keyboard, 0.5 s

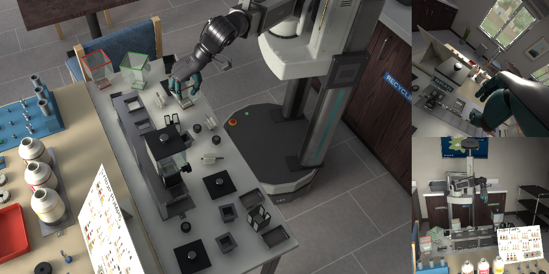R -71 890 838, -7 100 -3, -93 -7 -36, 29, tips 15 23 122, 23 67 123, 6 66 123, -9 32 78, -19 33 70. Base. Camera 1322, -1 80 60, 100 1 0

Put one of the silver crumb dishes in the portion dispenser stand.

> d79 f97 s38 q3 j1 x12 thumb -1 5 0 index 1 0 0 middle 0 0 -1
